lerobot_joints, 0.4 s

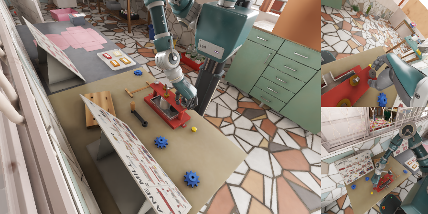R joints 127 5 -146 118 26 19 64, 346 80 124, 0 0 -100, -35 94 0, 36, tips 15 21 124, 24 72 125, 6 72 125, -10 40 66, -21 39 59. Torso joints 711. Base. Camera 821 296 592, -58 -41 -71, -67 74 11
{"j1.pos": 127.3, "j2.pos": 5.3, "j3.pos": -146.4, "j4.pos": 118.1, "j5.pos": 25.5, "j6.pos": 18.7, "j7.pos": 63.5, "grip.pos": 38, "thumb_x.pos": 15.2, "thumb_y.pos": 21.0, "thumb_z.pos": 124.5, "index_x.pos": 24.1, "index_y.pos": 72.3, "index_z.pos": 125.4, "middle_x.pos": 6.2, "middle_y.pos": 72.2, "middle_z.pos": 125.1, "ring_x.pos": -9.8, "ring_y.pos": 40.4, "ring_z.pos": 65.9, "little_x.pos": -21.1, "little_y.pos": 38.9, "little_z.pos": 59.4, "t1.pos": 710.6, "forward.pos": 0.0, "left.pos": 0.0, "turn_left.pos": 0.0}

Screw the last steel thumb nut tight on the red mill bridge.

{"j1.pos": 114.3, "j2.pos": 4.1, "j3.pos": -131.7, "j4.pos": 99.9, "j5.pos": -20.5, "j6.pos": 56.9, "j7.pos": 66.3, "grip.pos": 38, "thumb_x.pos": 15.0, "thumb_y.pos": 20.8, "thumb_z.pos": 124.6, "index_x.pos": 24.1, "index_y.pos": 72.3, "index_z.pos": 125.3, "middle_x.pos": 6.2, "middle_y.pos": 72.7, "middle_z.pos": 125.1, "ring_x.pos": -9.8, "ring_y.pos": 40.6, "ring_z.pos": 65.9, "little_x.pos": -21.0, "little_y.pos": 39.5, "little_z.pos": 58.7, "t1.pos": 710.5, "forward.pos": -0.1, "left.pos": -0.1, "turn_left.pos": 0.0}
